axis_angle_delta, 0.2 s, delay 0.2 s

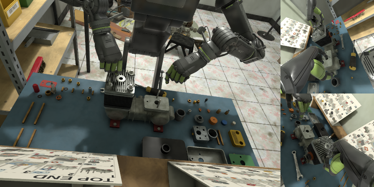R 397 -183 205, 0 0 -100, 83 56 0, 4, tips 17 33 107, 18 60 108, 7 45 64, -10 42 57, -22 41 52. L 371 73 182, 0 0 -100, -31 95 0, 39, tips 15 -10 124, 15 -84 125, 7 -43 74, -10 -40 66, -21 -39 60. Base. Camera 892 -154 662, -66 13 -74, -1 98 18

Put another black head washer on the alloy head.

right position: 0.0 0.0 0.0; gripper: 1.1; thumb: 0.0 -0.5 0.1; index: -0.1 0.5 0.0; middle: 0.0 0.0 0.0; ring: 0.0 0.0 0.0; little: 0.1 -0.1 0.1
left position: 0.0 0.0 0.0; rotation: -1.00 0.05 -0.05 0.1; thumb: 0.0 0.1 0.1; index: 0.0 0.0 0.0; middle: 0.0 0.0 -0.1; ring: 0.0 0.0 -0.1; little: 0.0 0.0 0.0
base: 0.0 0.0 0.0
